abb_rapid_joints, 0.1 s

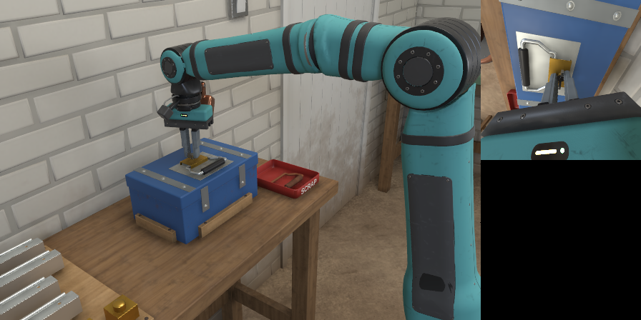R joints 0 4 97 0 79 66, 699 1 160, 0 0 -100, 91 40 0, 13. Camera -47 669 603, 60 -68 -43, -76 -64 -4
MoveAbsJ [-0.1,4.2,97.1,-0.2,78.5,66.3], vmax, fine, tool0;
g_MoveTo 12.9;

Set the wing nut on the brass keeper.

MoveAbsJ [-0.1,4.2,97.2,-0.2,78.6,66.3], vmax, fine, tool0;
g_MoveTo 37.9;
